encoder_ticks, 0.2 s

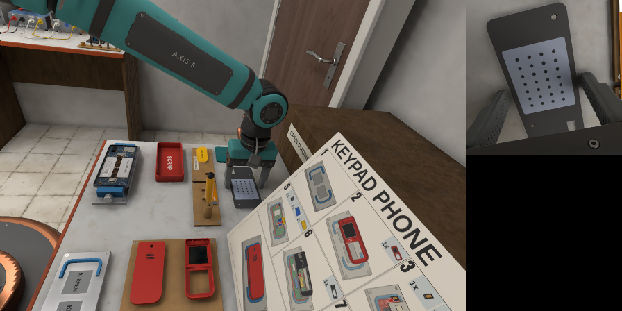R joints -17 13 104 0 63 -82, 722 204 13, 0 0 -100, -99 -16 0, 80. Camera 628 -303 450, 8 82 -57, 99 1 15
1853,2198,3229,2046,2763,1117,80

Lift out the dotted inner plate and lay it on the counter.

1853,2198,3229,2046,2764,1117,80
